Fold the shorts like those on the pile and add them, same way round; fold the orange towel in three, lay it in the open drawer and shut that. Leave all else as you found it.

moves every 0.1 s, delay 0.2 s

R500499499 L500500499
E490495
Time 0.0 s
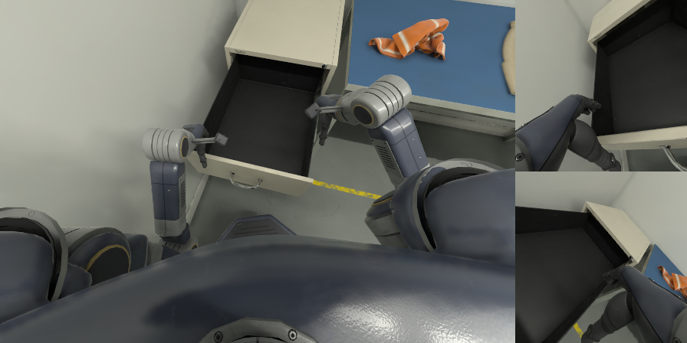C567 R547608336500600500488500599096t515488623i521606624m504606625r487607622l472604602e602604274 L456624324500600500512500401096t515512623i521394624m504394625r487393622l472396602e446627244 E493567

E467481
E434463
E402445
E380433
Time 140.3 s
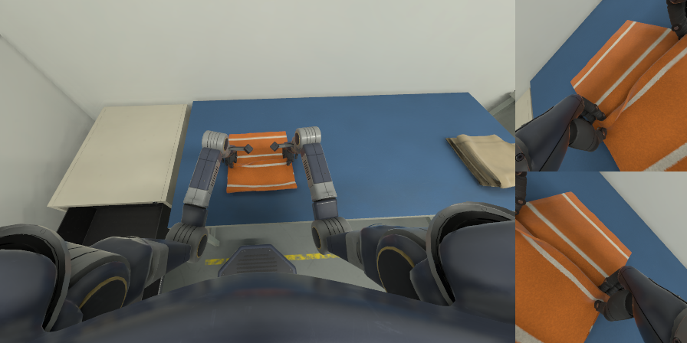C560 R534663356505597475481526595000t513541624i521556626m503555625r487555622l472556609e553626270 L472663351497597474491474404000t514456622i523441626m503441626r487444621l471441609e453625265 E497560

R500499502t500495500i500505500m500505500r500504500l500504500 L499499503t500503500m500496500r500495500l500495500
R500499503t500493500i500508501m499508500r500509500l500508500 L499499503t500503500i498490500m500493501r500493500l500493500
R499499503t499496500r500507500l500508500 L500499502i499492500m500494500l500494500
R499499502t500494501i500506501m500506501r500508500l500508500 L500498502t500505500i499491500m501492500r500494500l500493500
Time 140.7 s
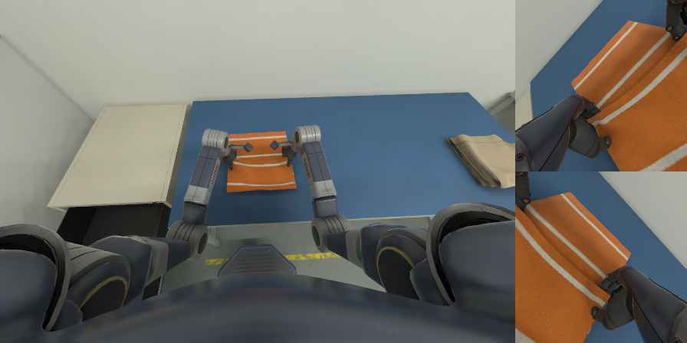C560 R534663357505597475481526595022t515528624i521565624m505565625r487563622l472565610e553625272 L472663352497597474492474404024t515473625i520433625m504434625r487435621l472434609e453625267 E497560

R500498502 L500498503i500494500m501493500
R500498502t500495500i500505500m500505500r500506500l500505500 L500499503t500505500i501494500m501492500r500495500l500495500
R500499502r500504500 L500499502t500504500
Li502500500m500499500
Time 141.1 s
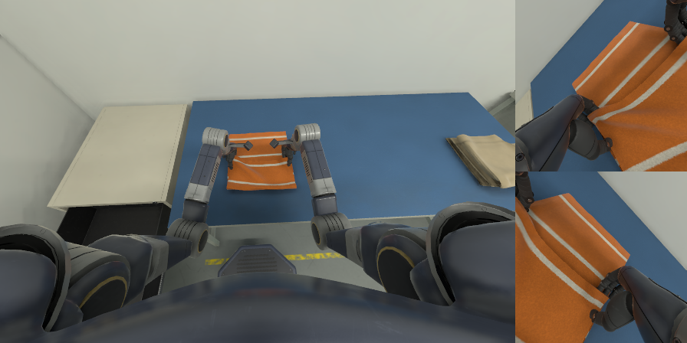C560 R534662359505597475481526595034t515522625i521571626m504571626r487572622l472573610e553625273 L472662354497597474491474404038t515477624i519423625m505425625r487428621l472426609e453624268 E497560

R500499500 Li501504501m499503500
Lm499504500
Li500503500
hold
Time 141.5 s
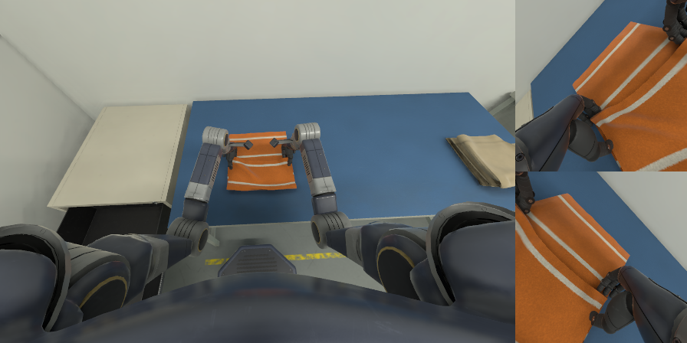C560 R534662359505597475481526595040t515520624i521574625m504574625r487575622l472576610e553624274 L472662354497597474491474404042t515481624i521423625m504423625r487426621l472424609e453624269 E497560

hold
R500490502 L499490502
R499481505 L499481505
R499479509501500500500 L499479509501500500500
R499481513503501501500 L500482513503499500500
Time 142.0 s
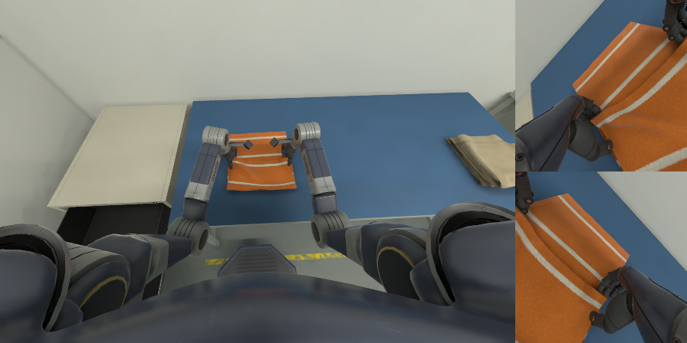C560 R534661360505597475481526595040t515520624i521574625m504574625r487575622l472576610e553624275 L472661355497597474491474404040t515481624i521425625m504425625r487426621l472424609e453624269 E497560

R499483520505501501500 L499484520505498499500
R499486528508501501500 L498486526507498499500
R499490533509501501500 L498489532509498500500
R498494535509501502500 L498493535509498500500
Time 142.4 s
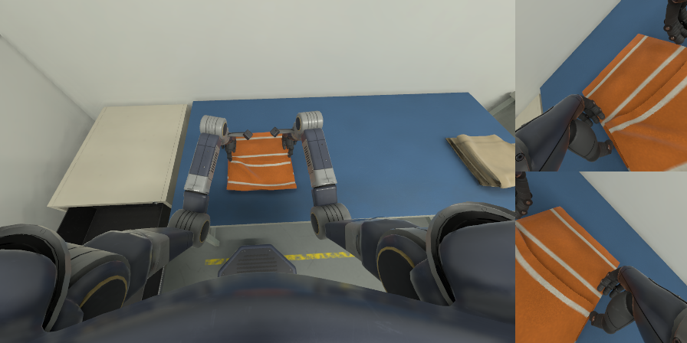C560 R534653366504598479482522596040t515520624i521574625m504574625r487575622l472576610e552621280 L472653361498598478493478403040t515481624i521425625m504425625r487426621l472424609e454621275 E497560

R498498535507501501500 L498497534508498499500
R498502534506501501500 L497502532506498499500
R498506532505501501500 L497506530505499500500
R498510529504501501500 L498509529505499500500
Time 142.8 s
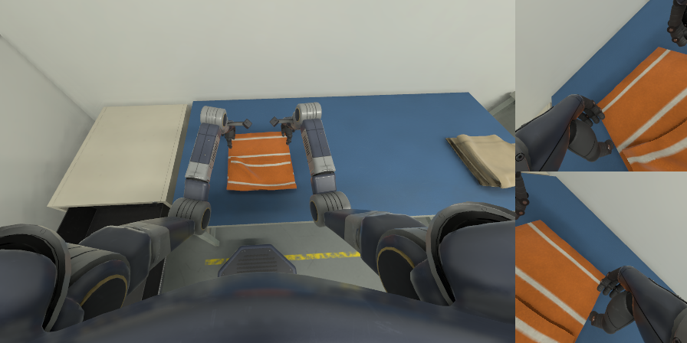C560 R533650382502599490483510598040t515520624i521574625m504574625r487575622l472576610e551617288 L471650376499599490495490401040t515481624i521425625m504425625r487426621l472424609e455617282 E497560

R497512527504500500500 L498512527504499500500
R497513525504500500500 L498514524504499500500
R498513521504500500500 L498514520504499500500
R499512516504501501500 L498513515503499500500
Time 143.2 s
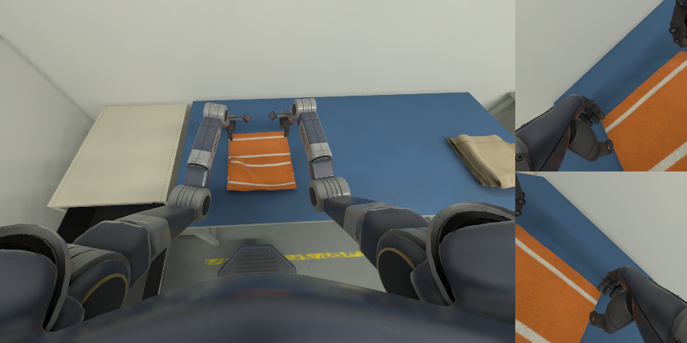C560 R532654396501600496484504599040t515520624i521574625m504574625r487575622l472576610e550611296 L470654390499600495497495400040t515481624i521425625m504425625r487426621l472424609e455611289 E497560

R499507508 L499507508
R500502502501500500500
R500499499
hold
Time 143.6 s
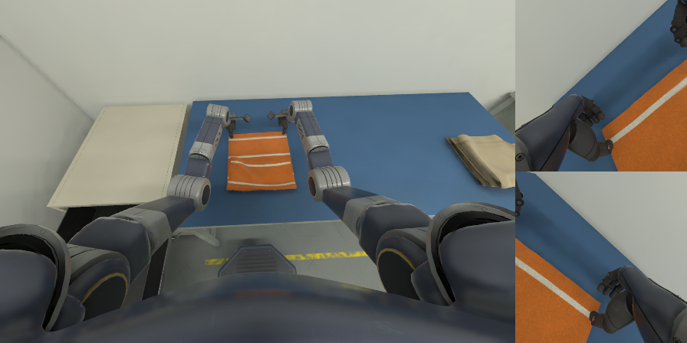C560 R531659403500600500485500599040t515520624i521574625m504574625r487575622l472576610e550606300 L469659397499600499498499400040t515481624i521425625m504425625r487426621l472424609e455607294 E497560

hold
hold
L501497489
L502493478
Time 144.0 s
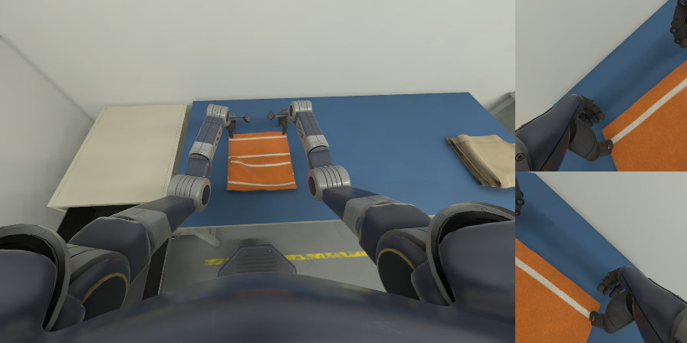C560 R531659404500600500484500599040t515520624i521574625m504574625r487575622l472576610e549606301 L469659397499600499498499400040t515481624i521425625m504425625r487426621l472424609e455607294 E497560

L503492469
L504493464
L506496461
L506498460500500500500
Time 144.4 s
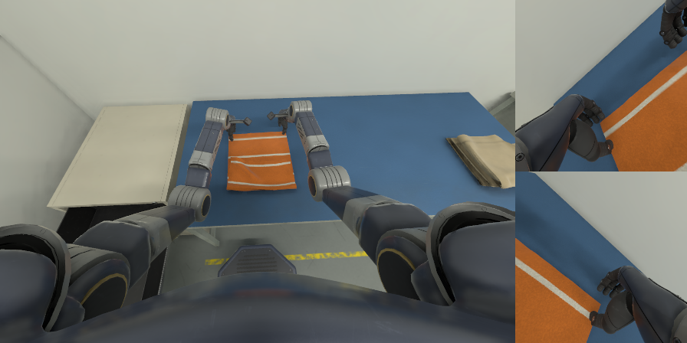C560 R531659404500600500484500599040t515520624i521574625m504574625r487575622l472576610e549606301 L470657389499600500498500400040t515481624i521425625m504425625r487426621l472424609e455613286 E497560

L506500460
L506502460
L506506462
L505509465
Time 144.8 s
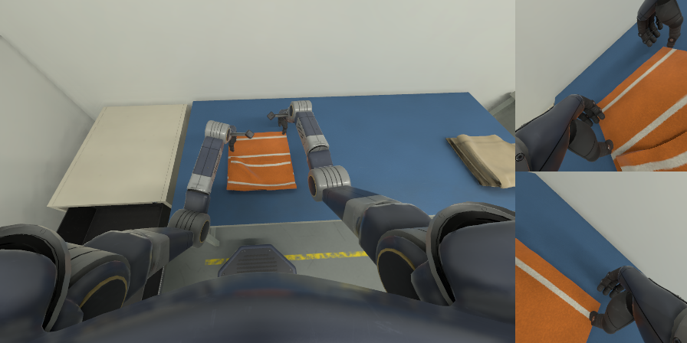C560 R531659404500600500484500599040t515520624i521574625m504574625r487575622l472576610e549606301 L473656373499600500499500400040t515481624i521425625m504425625r487426621l472424609e454622272 E497560

L504510470
L504511476
L502512486
L501513495
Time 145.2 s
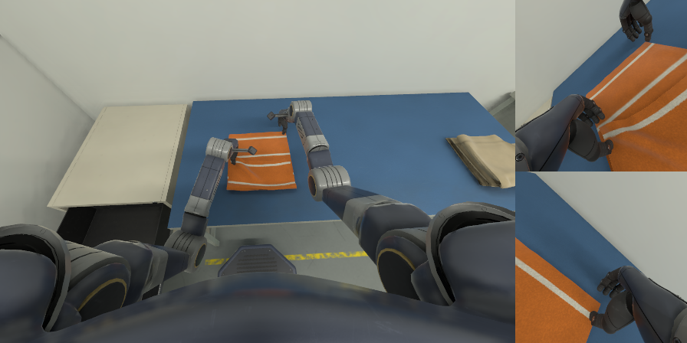C560 R531659404500600500484500599040t515520624i521574625m504574625r487575622l472576610e549606301 L475660358499600500498500400040t515481624i521425625m504425625r487426621l472424609e452627259 E497560

L500511499
L500508499
L500505499
L500504499
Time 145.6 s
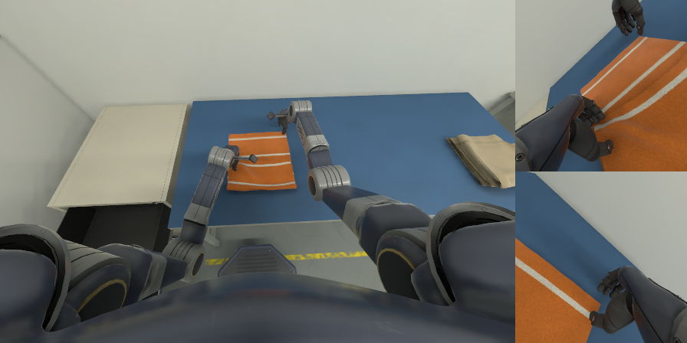C560 R531659404500600500484500599040t515520624i521574625m504574625r487575622l472576610e549606301 L476665355499600500498500400040t515481624i521425625m504425625r487426621l472424609e451628255 E497560

hold
Li501500500
hold
Li501500501
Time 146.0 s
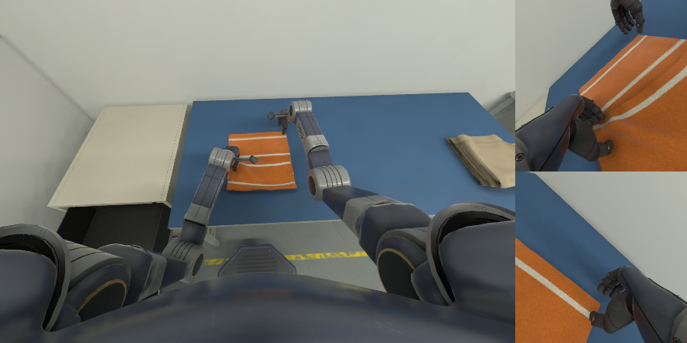C560 R531659404500600500484500599040t515520624i521574625m504574625r487575622l472576610e549606301 L476666355499600500498500400040t515481624i521425625m504425625r487426621l472424609e451628255 E497560

L500502498
L499502496t500499500
L498502494
L498502492i500501500
L497502490i499501500
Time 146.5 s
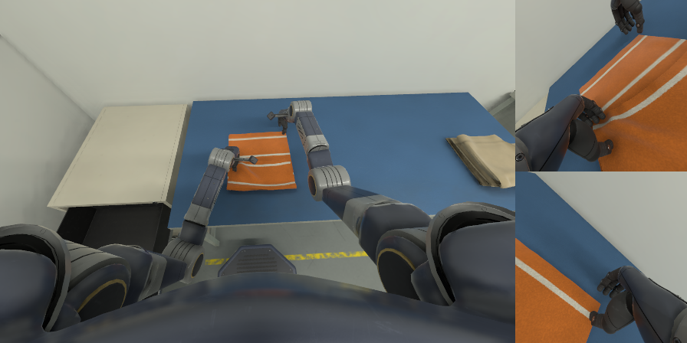C560 R531659404500600500484500599040t515520624i521574625m504574625r487575622l472576610e549606301 L476666355499600500498500400040t515480624i522425626m504425625r487426621l472424609e451628255 E497560

L497503489t500502500m500501500
L497503489i499501499
L497502490
L497502490t499503500
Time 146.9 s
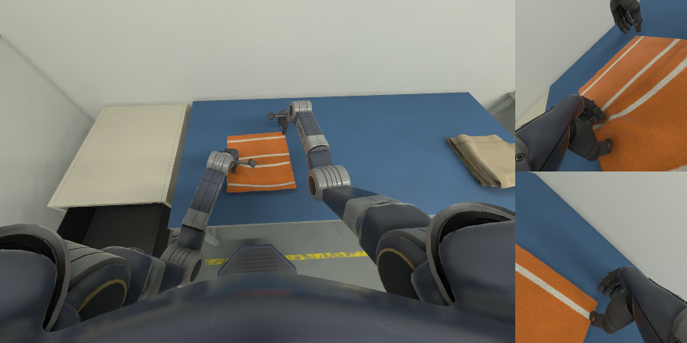C560 R531659404500600500484500599040t515520624i521574625m504574625r487575622l472576610e549606301 L475666351499600501498501400039t515479624i521425626m504425625r487426621l472424609e450628251 E497560

L497502491i500501500
L497502493m501501501
L498502495
hold
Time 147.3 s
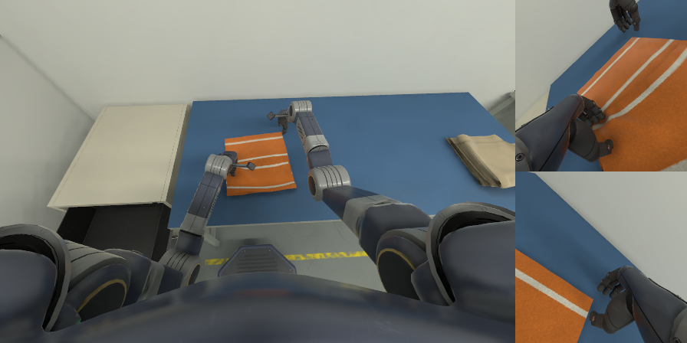C560 R531659404500600500484500599040t515520624i521574625m504574625r487575622l472576610e549606301 L474666348499600500498500400039t515480624i521426625m504426625r487426621l472424609e450629248 E497560

Lt499502501i501501500m500501500
hold
R500499498t500498500i500502500m500502500r500502500l500502500
R500498491 L499498497
R500496483500499500500t500496500i500504500m500504500r500503500l500504500 L499493497m499500500
R500496476500498500500t500496500r500503500 L500489498t499502500
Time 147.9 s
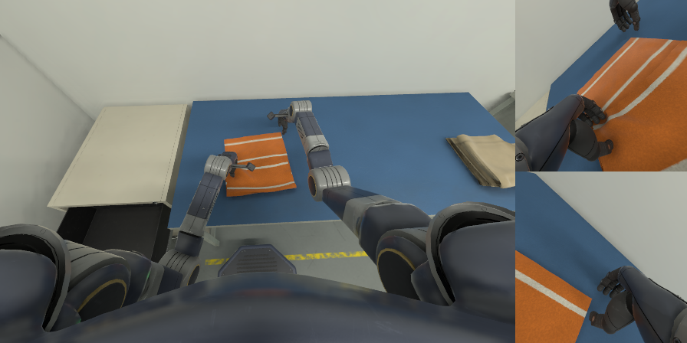C560 R531659403500600500484500599041t515519624i521575625m504575625r487576622l472577610e549606301 L474666348499600500498500400039t515481625i521426625m505426626r487426621l472424609e449629248 E497560

R500496472500498500500t500496500i500504500m500504500r500503500l500504500 L500487499t500500499i499500500
R500497469500498500500t500495500i500504500m500504500r500504500l500504499 L500487499
R500498467500497500500i500504500 L500490500t501501500i500496500m500496500r500497500l501497500
R499500465499497500500t500495500i500504500m500504500r500505500l500504500 L500494501
